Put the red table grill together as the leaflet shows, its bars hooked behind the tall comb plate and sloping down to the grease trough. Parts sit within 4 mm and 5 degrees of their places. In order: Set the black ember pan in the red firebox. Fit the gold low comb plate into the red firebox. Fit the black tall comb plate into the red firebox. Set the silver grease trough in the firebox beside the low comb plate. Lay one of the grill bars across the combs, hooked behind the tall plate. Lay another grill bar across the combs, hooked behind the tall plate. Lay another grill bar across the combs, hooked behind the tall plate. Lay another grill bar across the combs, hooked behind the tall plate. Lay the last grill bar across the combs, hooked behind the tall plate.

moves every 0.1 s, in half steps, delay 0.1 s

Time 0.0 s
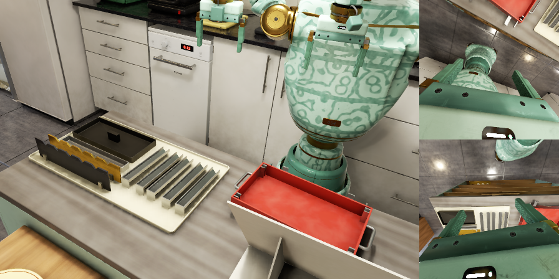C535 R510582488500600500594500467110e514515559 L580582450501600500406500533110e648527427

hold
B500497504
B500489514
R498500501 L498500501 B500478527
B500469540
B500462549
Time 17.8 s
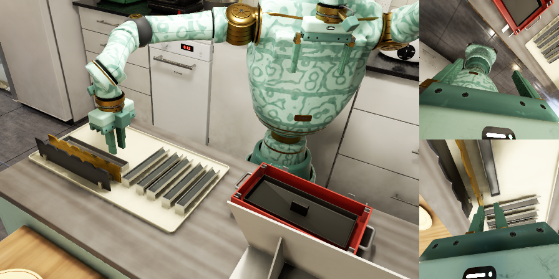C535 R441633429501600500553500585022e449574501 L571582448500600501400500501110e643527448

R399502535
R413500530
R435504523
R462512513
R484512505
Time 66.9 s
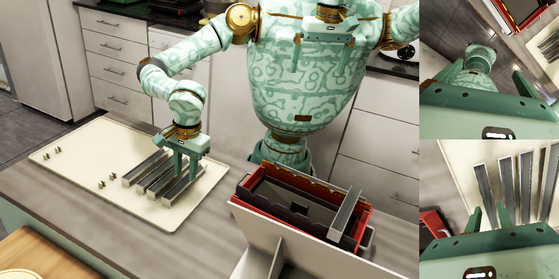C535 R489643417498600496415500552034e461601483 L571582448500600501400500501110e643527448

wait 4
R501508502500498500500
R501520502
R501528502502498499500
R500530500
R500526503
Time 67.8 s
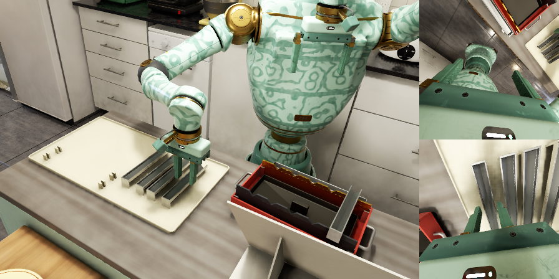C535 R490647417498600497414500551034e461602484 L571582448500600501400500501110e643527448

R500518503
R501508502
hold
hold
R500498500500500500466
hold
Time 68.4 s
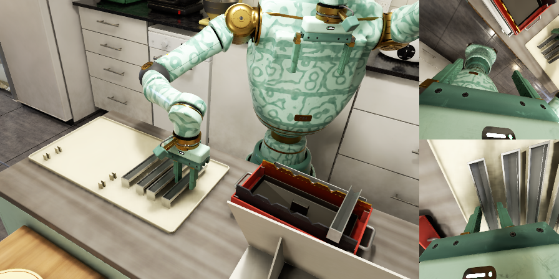C535 R490651417498600497414500551034e462604484 L571582448500600501400500501110e643527448

hold
hold
hold
R501488502
R501472502
R500446500
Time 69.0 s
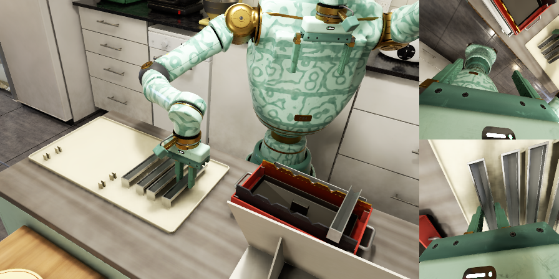C535 R490650417498600497414500551025e462604484 L571582448500600501400500501110e643527448

R504424499
R518408494
R539404486500502500500
R568424474498502501500
R593454464498502501500
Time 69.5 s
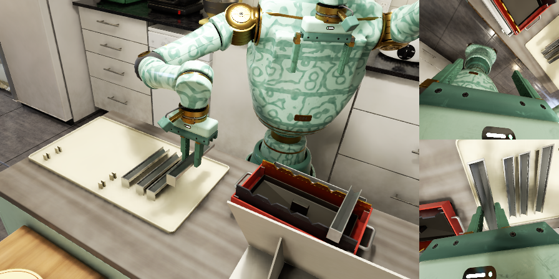C535 R495629415498600496414500552025e460594478 L571582448501600501400501501110e643527448

R606476458498502501500
R609488456498502501500e566502421
R611492458497502500500e572504426
R611494458497502500500e578502430
R611494458497504500500e582496436
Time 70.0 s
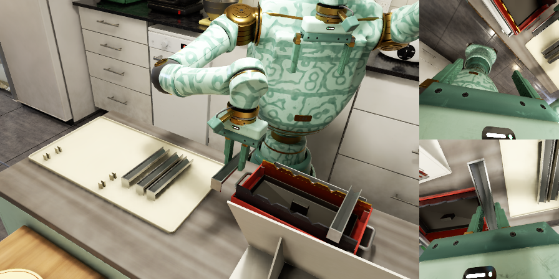C535 R522624404497600496415499553025e475592459 L571582448501600501400501501110e643527448

R607494460e587496443
R609494459496502501500
R610494460496502501500
R611494458
R607496460497502500500
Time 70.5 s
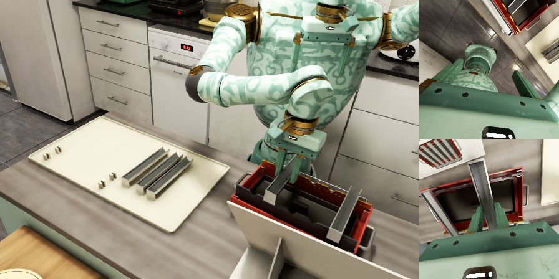C535 R551623393495600494417499556025e499590444 L571582448501600501400501501110e643527448

R595500464497504500500
R580506470
R548514481497500500500e558514497
R520522493497500500500e527522503
R504518499
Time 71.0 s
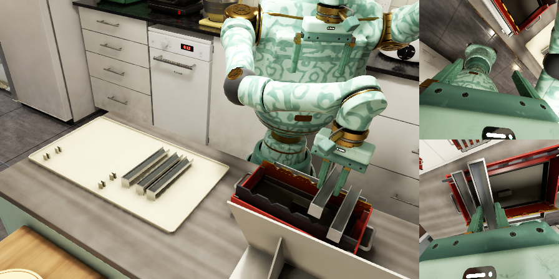C535 R570625386495600493418499557025e523588438 L571582448500600501400500501110e643527448

hold
hold
hold
hold
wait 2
R498508501
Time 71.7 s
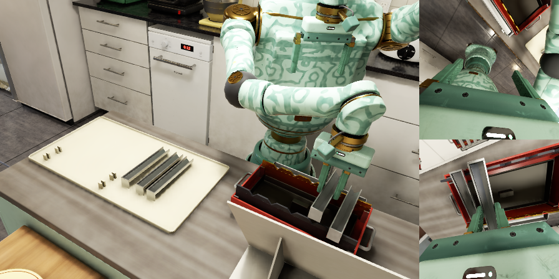C535 R571627385495600493418500557025e524590439 L571582448500600501400500501110e643527448

R497518502499498498500
R497526502
R500528503
R501526502
R501518502
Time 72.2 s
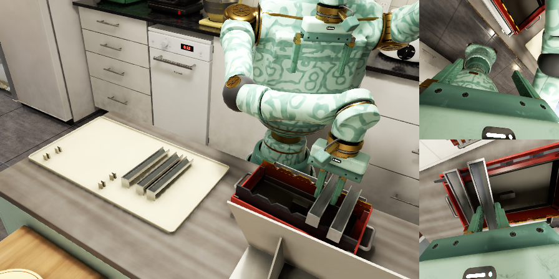C535 R570632386496600492417501556025e523594440 L571582448500600501400500501110e643527448

R501508502
hold
R500500500
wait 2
R500500500500500500510
R500500500500500500509
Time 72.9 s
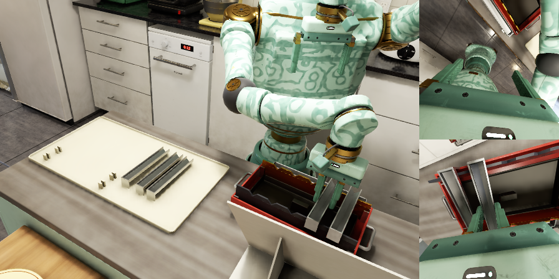C535 R570634386496600493417501556025e523595440 L571582448500600501400500501110e643527448

hold
hold
R498494501
R498484501
R500466500
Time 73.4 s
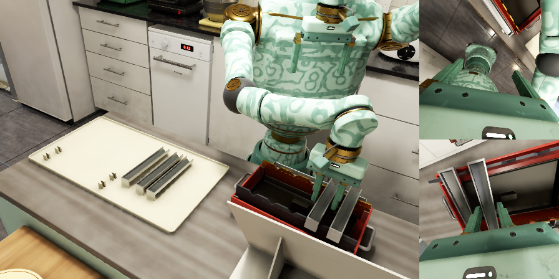C535 R570634386496600493418501557034e523595440 L571582448500600501400500501110e643527448

R501444502
R483438510500500500479
R450450523
R422476533502498499500
R407500539
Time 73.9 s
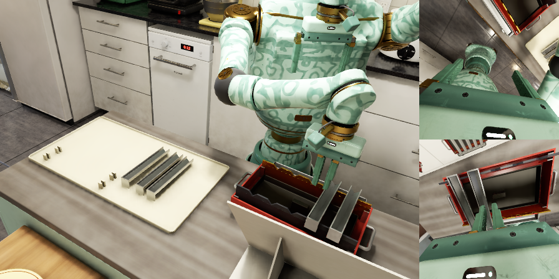C535 R566622388496600492417501556013e517589439 L571582448500600501400500501110e643527448

R403518540
R399524542503498500500
R401524544504498499500e410526547
R401522544504498499500e418526554
R399524542
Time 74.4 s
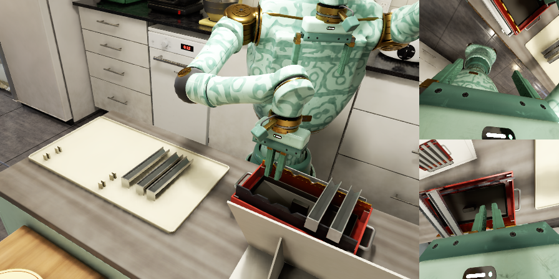C535 R541625398497600493416501555013e492593447 L571582448500600501400500501110e643527448

R399522542503498500500
R401524544503498500500
R399522542503498500500
R402522543503498500500
R402522543503498500500e446510575
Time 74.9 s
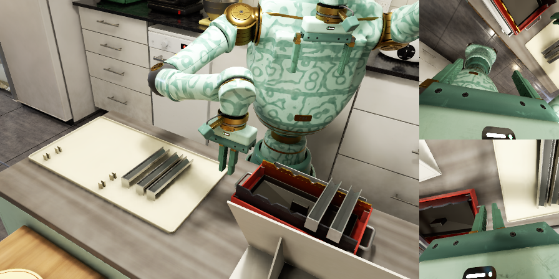C535 R513632409498600494415501553013e472597464 L571582448500600501400500501110e643527448

R402522543e453508575
R402522543503498500500
R409520538
R422516533
R445516523
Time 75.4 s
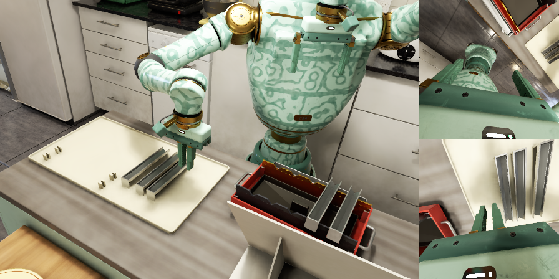C535 R488638419498600496415500552013e459598484 L571582448500600501400500501110e643527448

R468518514
R488514507500498500500
R497506502
hold
hold
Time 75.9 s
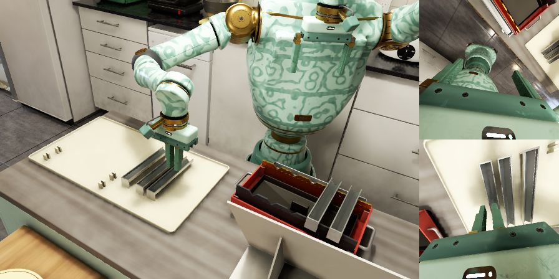C535 R482641422498600496414500551013e456597491 L571582448500600501400500501110e643527448

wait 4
R501510502501500502500
R504520502503500500500
R504530502503500500500
R501532502
R498526501
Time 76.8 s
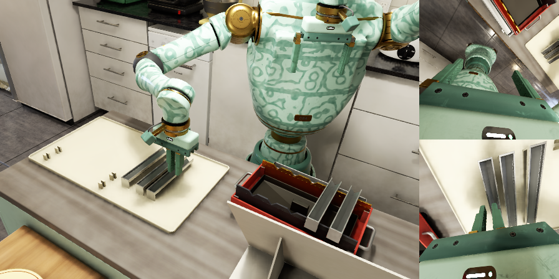C535 R482646422498600498414499551013e457599490 L571582448500600501400500501110e643527448

R498518501
R500508500
hold
R501500502
R501500502500500500487
hold
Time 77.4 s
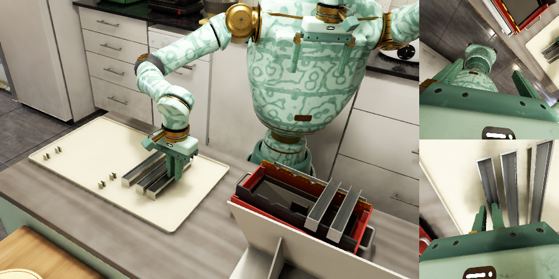C535 R482649422497600497414499551013e458601491 L571582448500600501400500501110e643527448

hold
hold
R501496502
R501488502
R500472500
R500448500
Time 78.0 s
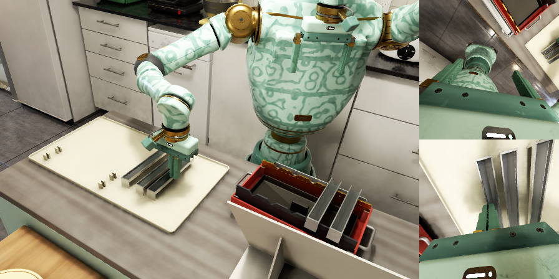C535 R482648422498600497414499551002e457600491 L571582448500600501400500501110e643527448

R504424499
R518408494
R536406485
R565426474498502501500
R591454465
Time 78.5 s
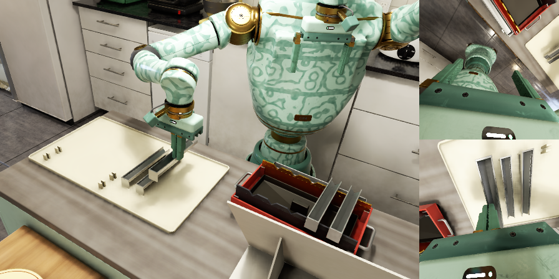C535 R485632421497600497414499551002e456592485 L571582448501600501400501501110e643527448

R605478460497502500500e548506417
R611490458497502500500e556510418
R609496459497504500500e563508421
R609494459
R607496460497502500500
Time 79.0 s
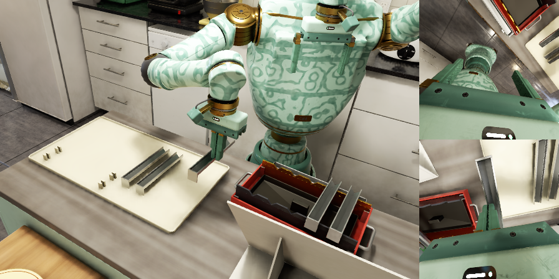C535 R512623411496600496416499554002e469592465 L571582448501600501400501501110e643527448

R609496459497502500500
R608498457497502500500
R609498459496502501500e591500442
R607496460496502501500e597502450
R606496461497504500500
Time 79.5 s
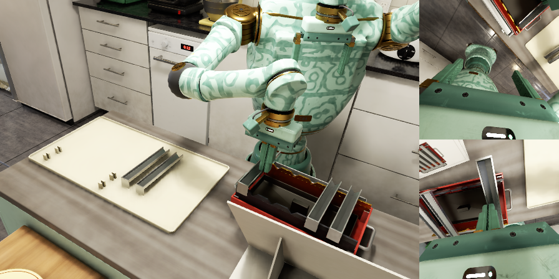C535 R540623400495600495417499555002e490590448 L571582448501600501400501501110e643527448

R598496464
R582500469497502500500
R553506481
R526514491497500500500
R508510497
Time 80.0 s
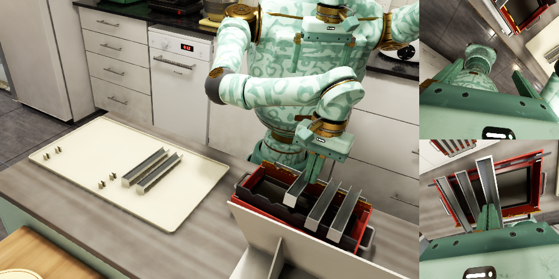C535 R562623391495600493418499557002e512589440 L571582448500600501400500501110e643527448

hold
hold
hold
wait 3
R501506504499500498500
R502512506
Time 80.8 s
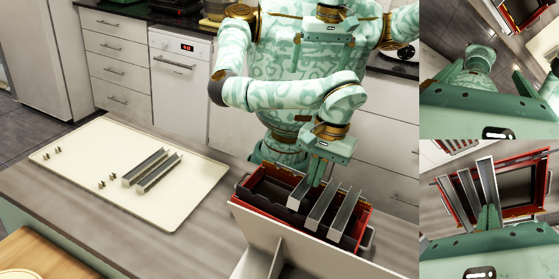C535 R563624391495600493418500557002e513590440 L571582448500600501400500501110e643527448

R501520504499500498500
R500524503
R500524503
R500522500e505524506
R500518500
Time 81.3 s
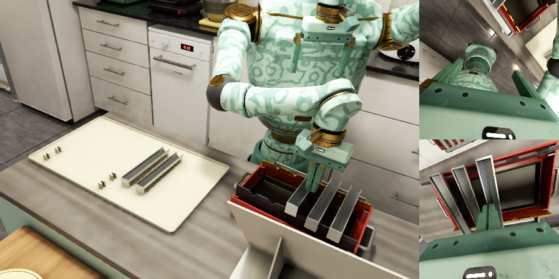C535 R563630392496600492418501557002e512595441 L571582448500600501400500501110e643527448

R501512502
R501504502
hold
R500500500
hold
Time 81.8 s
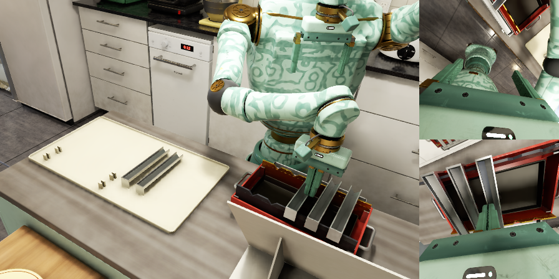C535 R563633392496600492418501557002e513598442 L571582448500600501400500501110e643527448

hold
R500500500499500498510
hold
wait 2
R500494503
R500484503
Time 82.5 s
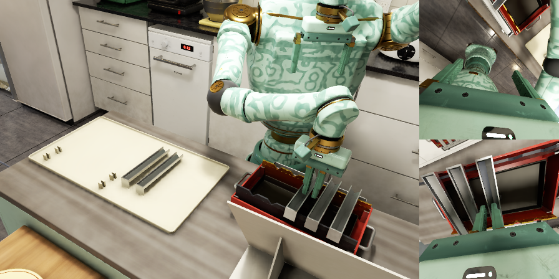C535 R563633391497600492418502557012e513598442 L571582448500600501400500501110e643527448

R500464500
R498440501
R480438510500500500522
R445454523
R415482533503498500500e410478522
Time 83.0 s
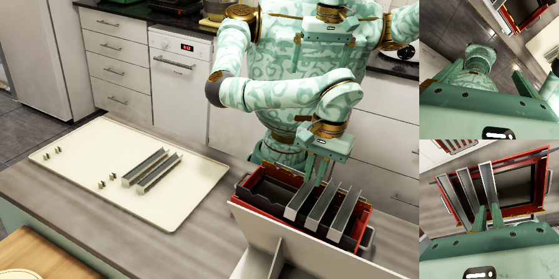C535 R562623392497600492418502557029e510590440 L571582448500600501400500501110e643527448

R400506540e400496537
R399522542
R399528542503498500500
R399528542504498499500
R398528544504498499500
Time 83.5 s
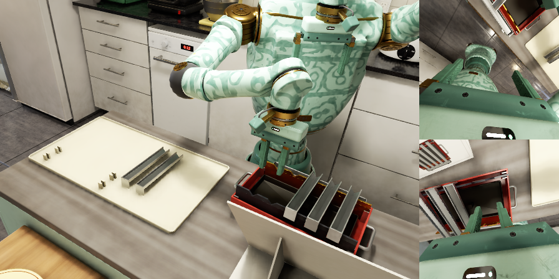C535 R538624402497600492417502556034e486590450 L571582448500600501400500501110e643527448

R398526544
R398526544503498500500
R398526544e438518578
R398526541503498500500
R398528541
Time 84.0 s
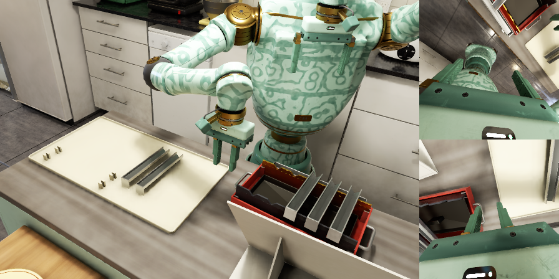C535 R511631412498600494416501554034e467595468 L571582448500600501400500501110e643527448

R401526541501498502500
R401526544501496502500
R399524542
R406522538
R418520534503498500500
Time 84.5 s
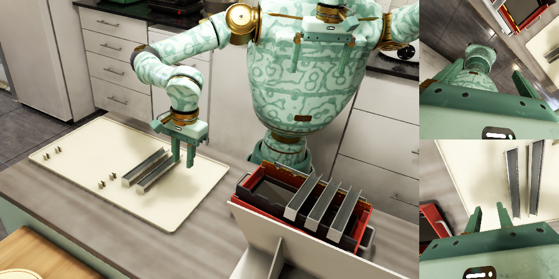C535 R485638423498600495415501552034e455593490 L571582448500600501400500501110e643527448

R442518526
R466518515
R485516506
hold
hold
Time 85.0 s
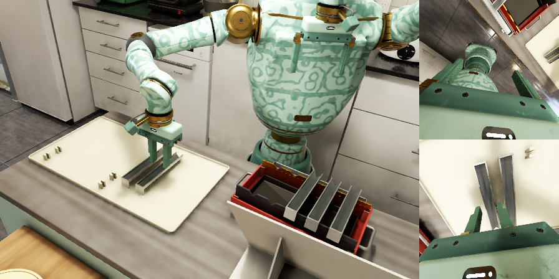C535 R472643428498600497414500551034e451587499 L571582448500600501400500501110e643527448

hold
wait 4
R501508502
R504520502497500500500
R504528502
R501530502
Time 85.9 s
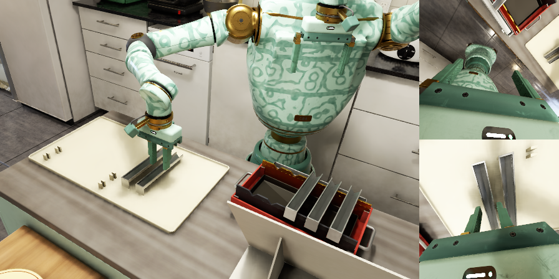C535 R472645428498600496414500551034e451588499 L571582448500600501400500501110e643527448

R500526500
R501520502
hold
R500502500
hold
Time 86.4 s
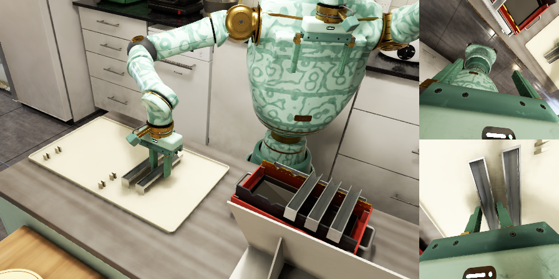C535 R472651428498600496414501551034e451590500 L571582448500600501400500501110e643527448

R500498500500500500466
hold
hold
hold
R501494502
R501482502
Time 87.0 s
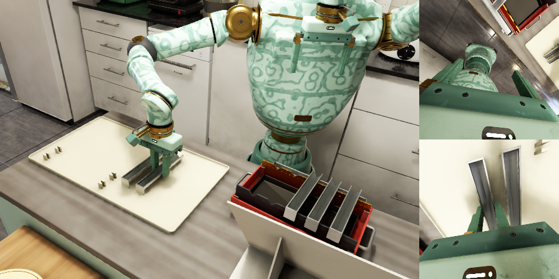C535 R472651428498600496414501551025e451590499 L571582448500600501400500501110e643527448

R500462500
R502440499
R515422496
R534410489
R559422479500502500500
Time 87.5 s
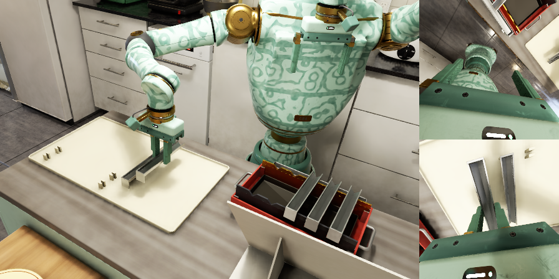C535 R474638428498600495414501551025e451586499 L571582448501600501400501501110e643527448

R583446468
R600470463500502500500
R606482461498502501500
R606488461498502501500
R609490462498502501500
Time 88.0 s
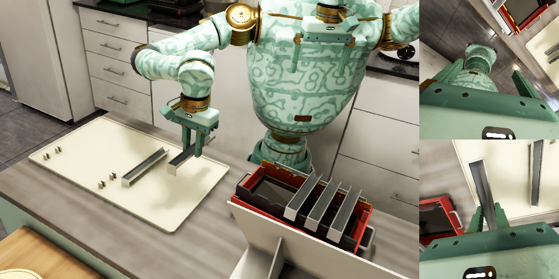C535 R497627419497600495415500553025e457591482 L571582448501600501400501501110e643527448

R606490461
R604488462497502500500
R605488464497504500500e567500425
R605490464e575502430
R604490462497502500500
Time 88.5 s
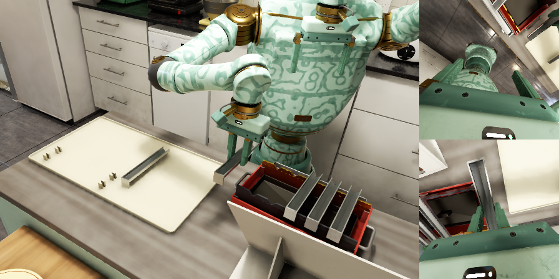C535 R524625409496600494417500555025e473591460 L571582448501600501400501501110e643527448

R604490462497502500500
R597494466497502500500
R585498470498502501500
R559508479
R530516490
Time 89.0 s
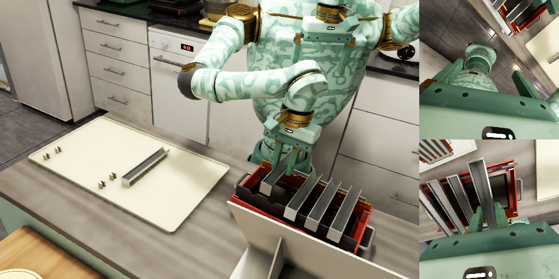C535 R549624400494600494418499557025e494589445 L571582448501600501400501501110e643527448

R509518498
hold
Re501512502
hold
hold
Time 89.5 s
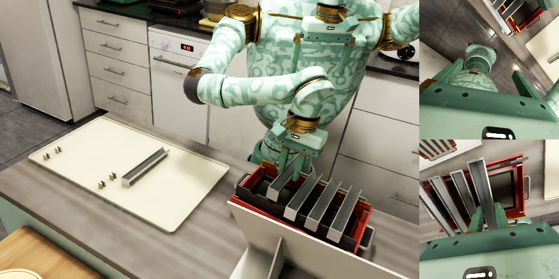C535 R551626399495600493418500557025e498592444 L571582448500600501400500501110e643527448

R500498500
hold
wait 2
R500504503497500500500
R501512504496500498500
R501520504
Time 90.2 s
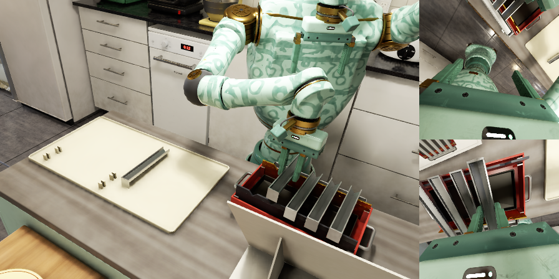C535 R551627400495600492418501557025e498593445 L571582448500600501400500501110e643527448

R500524503
R500524500
R501524502
R500516503
R500512503
